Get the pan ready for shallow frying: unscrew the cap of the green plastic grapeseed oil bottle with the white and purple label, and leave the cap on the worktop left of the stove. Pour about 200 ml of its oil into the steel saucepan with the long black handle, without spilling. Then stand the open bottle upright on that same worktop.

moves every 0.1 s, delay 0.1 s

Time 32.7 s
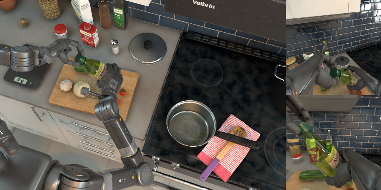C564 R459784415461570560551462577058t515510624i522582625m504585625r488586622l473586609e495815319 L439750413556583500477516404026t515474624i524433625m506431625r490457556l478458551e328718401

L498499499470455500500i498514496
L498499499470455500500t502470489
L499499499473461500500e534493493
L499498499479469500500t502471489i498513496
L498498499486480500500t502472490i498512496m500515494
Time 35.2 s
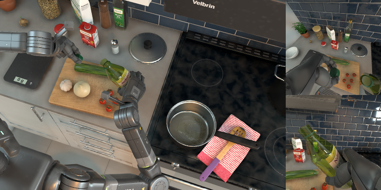C564 R486773399468576557560469574058t516510624i521582625m504585625r488586621l472586609e511803306 L440742408548587489532471410027t515473624i523433625m506431625r490457556l478458551e348709396

R548495469496505499500 L511502492506519502500
R548497469496505499500 L512502492505519502500
R549498469495505499500 L512503492505519502500
R549499469495505499500 L512503492506519502500
R549499469495506498500 L512503491506519502500
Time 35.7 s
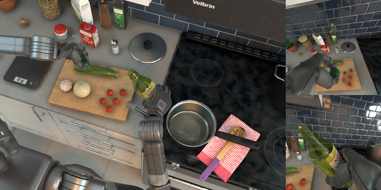C564 R511772383474580554566474571058t516510624i521582625m504585625r488586621l472586609e514799288 L446744404539590483501481402027t515474624i523433625m506431625r490457556l478458551e350711397

R548498469496506498500 L512503491506519502500
R548498469496505499500 L511503492506519502500
R548499469496505499500 L512505491506519502500
R549499470495505498500 L513507491506519502500e510503500
R549499470495505498500 L516513489506519503500e513505500
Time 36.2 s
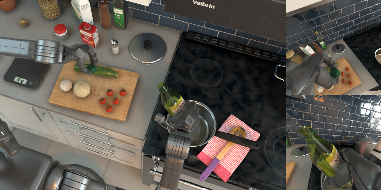C564 R537772367479584550572478566058t516510624i521582625m504585625r488586621l472586609e513799281 L453746400529594481468491406027t515474624i523433625m506431625r490457556l478458551e353714399

R548499469495506499500 L518519488505518503500
R548499469496506499500 L520527486505518502500
R548498470496505498500 L521530486506519502500
R543499473496505499500 L522533485506519502500
R536498477496504499500 L522532485505519502500
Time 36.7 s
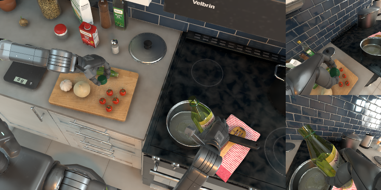C564 R562773351485588546577481561058t516510624i521582625m504585625r488586621l472586609e515794277 L463758393518597483439497421027t515474624i523433625m506431625r490457556l478458551e361720400

R525498483497503499500 L522533485505519502500
R515497489498502498500 L522533485506519502500e524517497
R506497495 L522533484506519502500
R501497498 L522532484506519501500t501477492i499510497m499513495
L522533484505519502500t501474491i499512496m499514494
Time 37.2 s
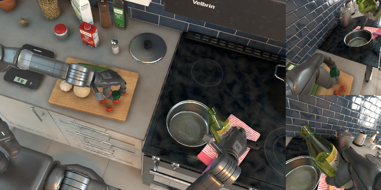C564 R575774344488590543579483558058t516510624i521582625m504585625r488586621l472586609e517789276 L475775386508599489416501446027t515474624i523433625m506431625r490457556l478458551e372730400

L522533485505519502500t502471490i498513496m500516494
L522533485506518502500t502470489i498513496
L521533485506517501500m500516494
L517533487505515501500e522530490
L512534490503512501500t502471490e519530491
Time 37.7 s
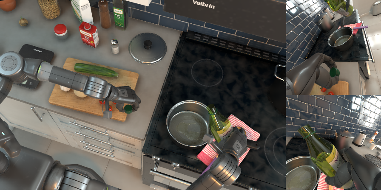C564 R575774344488590543580483558058t516510624i521582625m504585625r488586621l472586609e517790276 L487793379501600497403501476026t515473624i524434625m506431625r490457556l478458551e385742396

L507535493502507500500t502472490i498512496e512531494
L503535497501504500500t502476492i498510497m500514495e509534495
L500533498t501482494i499507498m500511496e506532496
L499528499i499506498e503527496
L499519500t501482495e501520497
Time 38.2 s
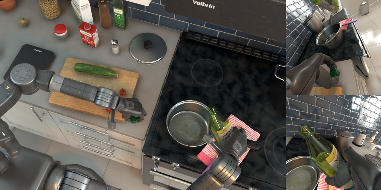C564 R575774344488590543580483558058t516510624i521582625m504585625r488586621l472586609e517790276 L491809376499600500401499488026t515473624i524434625m506431625r490457556l478458551e390758393

Rt501537491r500494500l500497501 L498511500t502480494i498507498e502516497
L498505500t502478494i498509498m500512496e502510497
Lt502477493
Rl500499500 Li499510497m500513495
hold
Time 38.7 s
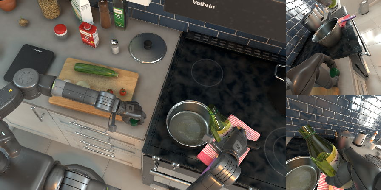C564 R575774344488590543580483558058t516510624i521582625m504585625r487586622l472585610e517789276 L491817376500600500401500488026t515473624i524433625m506431625r490457556l478458551e390765393

hold
Li498509498
Rl501497500
R498496500
L499498501
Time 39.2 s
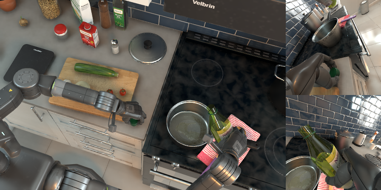C564 R575774344488590543580483558058t516510624i521582625m504585625r487586622l472585610e517790276 L491817376500600500401500488026t515473624i524433625m506431625r490457556l478458551e390765393

Lt502479493
hold
hold
L498500499t501479494m499512496
L498503499
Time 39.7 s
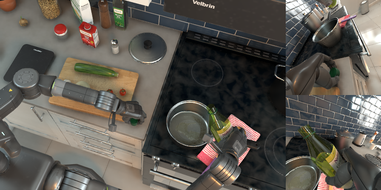C564 R575774344488590543580483558058t516510624i521582625m504585625r487586622l472585609e517789276 L491817376500600500401500488026t516474624i524433625m506431625r490457556l478458551e390765393

L498505500
L499505500
L499505500
L499505499
L498505500i499508498
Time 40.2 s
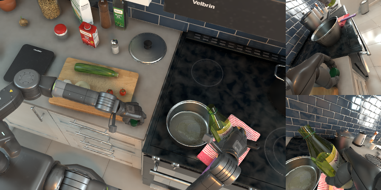C564 R575774344488590543580483558058t516510624i521582625m504585625r487586622l472585609e517789276 L491820376500600500401500488026t515474624i524434625m505431625r490457556l478458551e390766393

L498499500t501477492i499509497
L498498500t501474491i499510496m501513495
Li498510497
Lt501475492
hold
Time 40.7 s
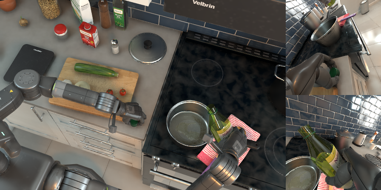C564 R575774344488590543580483558058t516510624i521582625m504585625r487586622l472585609e517789276 L491820376500600500401500488026t515473624i524434624m506431625r490457556l478458551e390767393

Rt500537491l501496501
Lt501477493i499509498m499512496
Lt500490497i499504499m500506498
Lt500501500i500499500m501500500
Rl500498500 Lt500501500m501499500
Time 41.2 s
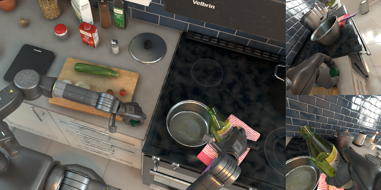C564 R575774344488590543580483558058t516510624i521582625m504585625r487586622l472585610e517789276 L491820376500600500401500488026t515474624i524433625m506431625r490457556l478458551e390767393

Lt500501500i500498500m500498500
Lt500501500i500498500m500498500
Rl501496501 Lt500503500i500496500m500496500
Lt500507500i500493500m500494500r500502504l500502504
Lm500496500l500501503
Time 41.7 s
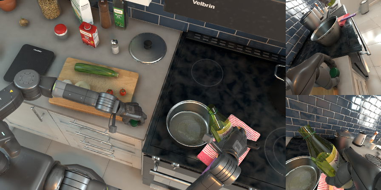C564 R575774344488590543580483558058t515510624i521582625m504585625r487586622l472585609e517789276 L491820376500600500401500488033t515477624i524430625m507428625r490457556l478458551e390767393

Lt500504500r500502507l501502506
Lt500501500r500500504l501500503
Rl501498500 L498495500t500501500i500499500m500499500r500500504l500500503
L498489500l500500502
L497480500501500499500t500502500i500498500m500498500r500500502l500501503
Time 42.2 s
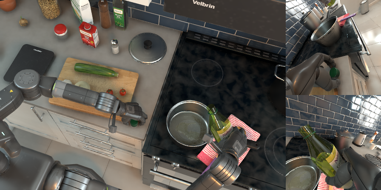C564 R575774344488590543580483558058t516510624i521582625m504585625r487586622l472585610e517789276 L491820376500600500401500488044t515483624i524424625m507424625r490459563l478460557e390766393

Rl501496501 L495471501t500501500m500499500r500500502l500500501
R499497499499500499500 L487465505500500497500t500503500i500497500m500498500l501500501
R499498498498500498500 L478463509500500495500t500501500i500499500m500499500r500501501
R501499497495500495500l501497500 L467466515501500492500t500502500i500498500m500498500e463487524
R502501495493500493500 L458471519501500490500i500499500e453491526
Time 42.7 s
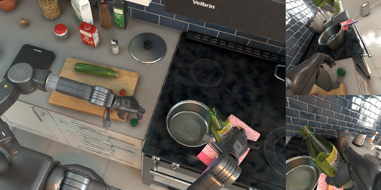C564 R575774343489590542579483558058t516510624i521582625m504585625r487586622l472585610e517789276 L487806378504600501401504488049t515485624i524421625m507421626r490459566l479461559e384760398

R504502494490500490500 L453476521501500489500t500502500i500498500m500498500
R505504492488500488500 L451477522501500488500t500501500i500499500m500499500
R506506492486500486500 L450478522501500488500t500502500i500498500m500498500
R505507493486500486500 L451479522501500488500t500501500i500499500m500499500
R504506494487500487500 L451479522501500488500t500502500i500498500m500499500e439504505
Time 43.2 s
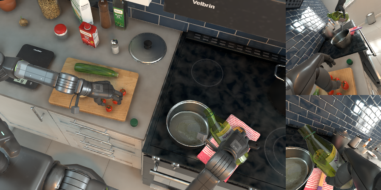C564 R579777340505597525576480562058t516510624i521582625m504585625r487586622l472585609e517788273 L465793389524597503404524488053t515487624i524419625m507419626r490460566l479461560e354760410

R502505496489500489500t499537491l500496501 L451479522501500488500t500501500i500499500e438502500
R501504497491500491500 L450478522501500488500t500502500i500499500m500498500e436502495
R500502498494500494500 L451479521501500488500t500501500m500499500
R499500499497500497500 L451479522502500488500t500502500i500499500m500498500
L451479522501500488500t500501500m500499500
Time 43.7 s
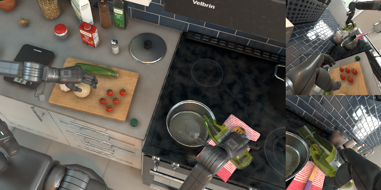C564 R581781337522597508573479565058t515510624i521582625m504585625r487586622l472585609e516788271 L443783399543590505410543489056t515489624i524418625m507417625r490460566l479461560e321762409

L456481520501500489500t500501500i500498500
L461483518501500491500
L471488514501500493500
L481491509500500495500
R499497500 L490495505
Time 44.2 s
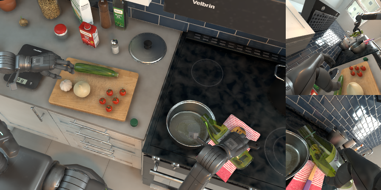C564 R581781337523597506572479566058t515510624i521582625m504585625r487586622l472585609e516788271 L421772410560580508421560490059t515490624i524416625m507416625r490460566l479461560e296762399

hold
hold
hold
hold
hold
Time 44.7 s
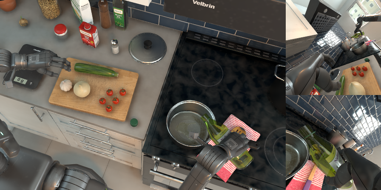C564 R581781337523597506572479566058t515510624i521582625m504585625r487586622l472585609e516788271 L419771411561579508422562490059t515490624i524416625m507416625r490460566l479461560e294762397

L498500500
L498501500
hold
hold
hold
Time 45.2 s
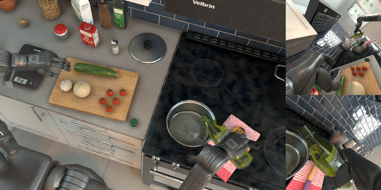C564 R581781337523597506572479566058t515510624i521582625m504585625r487586622l472585609e516788271 L418772411561579508422562490059t515490624i524416625m507416625r490460566l479461560e293762397

hold
hold
hold
hold
hold
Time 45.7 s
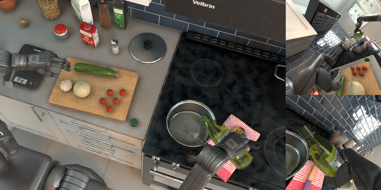C564 R581781337523597506572479566058t515510624i521582625m504585625r487586622l472585609e516788271 L418772411561579508422562490059t515490624i524416625m507416625r490460566l479461560e293762397

R499500500498499498500
R499502500495498496500r501495500l502497501
R499505500493498494500
R499505499492499492500
R498505500492500492500t503540490i499478497m500487498r500495500l499500500
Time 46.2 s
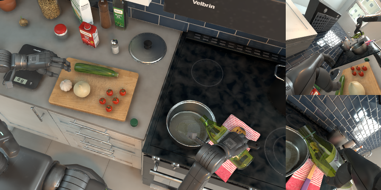C564 R582783337528596501570479568058t515510624i521582625m504585625r488586622l473586610e516788270 L418772411561579508422562490059t515490624i524416625m507416625r490460566l479461560e293762397

R498503500494500493500
R498502501495500495500
R498500500497500497500
R498499500
hold
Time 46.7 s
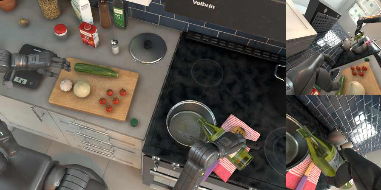C564 R582785336537592492568479570058t517510624i520582625m504584625r488586622l472586610e515789269 L418772411561579508422562490059t515490624i524416625m507416625r490460566l479461560e293762397

hold
hold
hold
hold
hold
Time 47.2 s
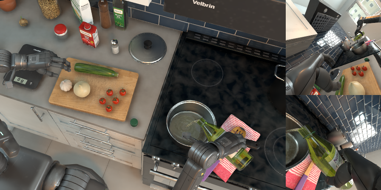C564 R582785336538592491568479570058t517510624i520582625m504584625r488586622l472586610e514790268 L418772411561579508422562490059t515490624i524416625m507416625r490460566l479461560e293762397

hold
hold
hold
hold
hold
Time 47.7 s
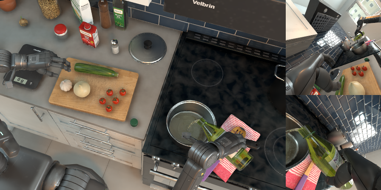C564 R582785336538592491568479570058t517510624i520582625m504584625r488586622l472586610e514790268 L418772411561579508422562490059t515490624i524416625m507416625r490460566l479461560e293762397

hold
hold
hold
hold
hold
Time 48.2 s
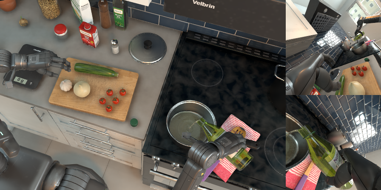C564 R582785336538592491568479570058t517510624i520582625m504584625r488586622l472586610e514789268 L418772411561579508422562490059t515490624i524416625m507416625r490460566l479461560e293762397

hold
hold
hold
hold
hold
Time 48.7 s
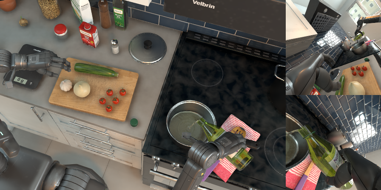C564 R582785336538592491568479570058t517510624i520582625m504584625r488586622l472586610e514789268 L418772411561579508422562490059t515490624i524416625m507416625r490460566l479461560e293762397

hold
hold
R499498501498500498500
R498497502496500496500
R498497501496500496500
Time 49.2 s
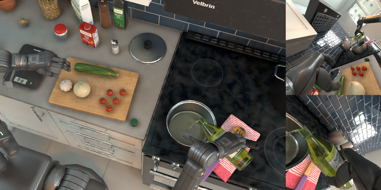C564 R582785336538592491568479571058t517510624i520582625m504584625r488586622l472586610e515789268 L418772411561579508422562490059t515490624i524416625m507416625r490460566l479461560e293762397

hold
hold
hold
R499497501499500499500
hold
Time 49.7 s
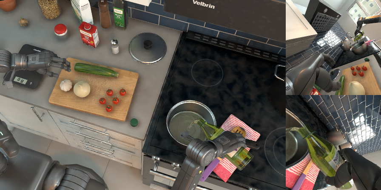C564 R582785336542590487567479571058t517510624i520582625m504584625r488586622l472586610e515789268 L418772411561579508422562490059t515490624i524416625m507416625r490460566l479461560e293762397

R498497501
R498497500
R498497500499500499500
hold
hold
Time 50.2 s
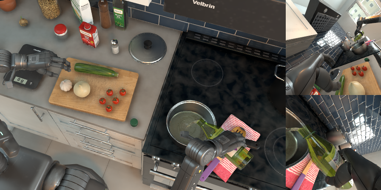C564 R582785336543589486567479572058t517510624i520582625m504584625r488586622l472586610e515788268 L418772411561579508422562490059t515490624i524416625m507416625r490460566l479461560e293762397

hold
hold
hold
hold
hold
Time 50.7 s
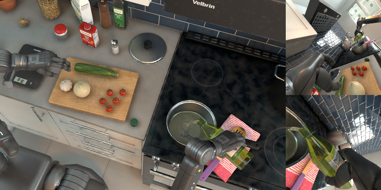C564 R582785336543589485566479572058t517510624i520582625m504584625r488586622l472586610e515788268 L418772411561579508422562490059t515490624i524416625m507416625r490460566l479461560e293762397

hold
hold
hold
hold
hold
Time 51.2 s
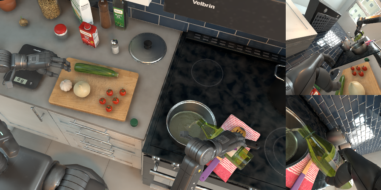C564 R582785336543589485566479572058t517510624i520582625m504584625r488586622l472586610e515788268 L418772411561579508422562490059t515490624i524416625m507416625r490460566l479461560e293762397

hold
hold
hold
hold
hold
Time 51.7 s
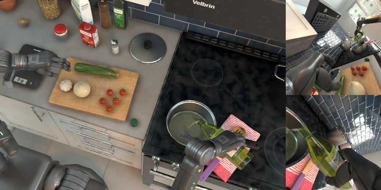C564 R582785336543589485566479572058t517510624i520582625m504584625r488586622l472586610e515788268 L418772411561579508422562490059t515490624i524416625m507416625r490460566l479461560e293762397

hold
hold
hold
R499497500
hold
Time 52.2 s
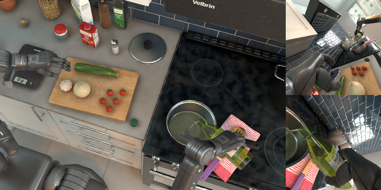C564 R582785336543589485566479572058t517510624i520582625m504584625r488586622l472586610e515788268 L418772411561579508422562490059t515490624i524416625m507416625r490460566l479461560e293762397

hold
R498498501
hold
hold
R499497500
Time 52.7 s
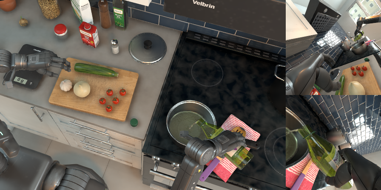C564 R582785336543589485566479572058t517510624i520582625m504584625r488586622l472586610e515788268 L418772411561579508422562490059t515490624i524416625m507416625r490460566l479461560e293762397

hold
hold
R499498500501501501500
R499497500503501502500
R499495500506500505500
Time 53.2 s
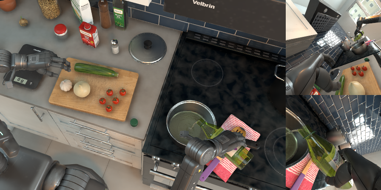C564 R582784336543589486567479571058t517510624i520582625m504584625r488586622l472586610e515788268 L418772411561579508422562490059t515490624i524416625m507416625r490460566l479461560e293762397

R499494499509500508500
R499492499511500511500
R499490500513500513500
R498488502514500514500
R496487503514500514500
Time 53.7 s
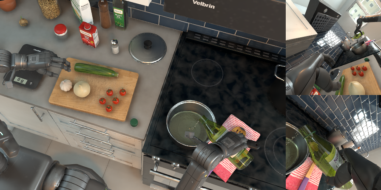C564 R581782337529596501570479568058t517510624i520582625m504584625r488586622l472586610e516789270 L418772411561579508422562490059t515490624i524416625m507416625r490460566l479461560e293762397

R495486504515500514500
R494487505515500514500
R492488507514500514500e502499504
R488489510514500513500 Le499496500
R482490515514501513500
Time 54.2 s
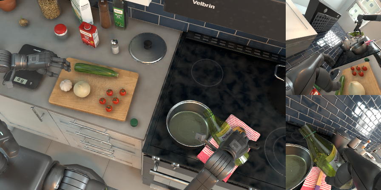C564 R579777340507597524575480563058t517510624i520582625m504584625r488586622l472586610e517788274 L418772411561579508422562490059t515490624i524416625m507416625r490460566l479461560e293762397

R474491521514501513500
R467492527513501512500
R461492532513501512500
R457493535513501512500
R455494536514502512500
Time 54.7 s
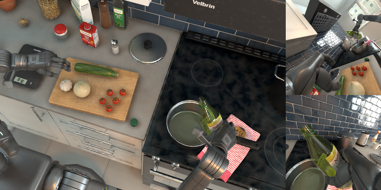C564 R564773352484586549581483557058t517510624i520582625m503584625r488586622l472586610e515794278 L418772411561579508422562490059t515490624i524416625m507416625r490460566l479461560e293761397

R455495536513502512500
R455496536513501511500
R455498536512501510500
R455500535511501509500
R455502536510501509500
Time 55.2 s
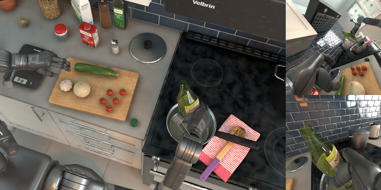C564 R541771372470568567585487551058t517510624i520582625m503584625r488586622l472586610e510804286 L418772411561579508422562490059t515490624i524416625m507416625r490460566l479461560e293761397

R455504536509501508500
R455505536508501508500
R455506536508501507500
R457510534509501507500
R460517531508501507500
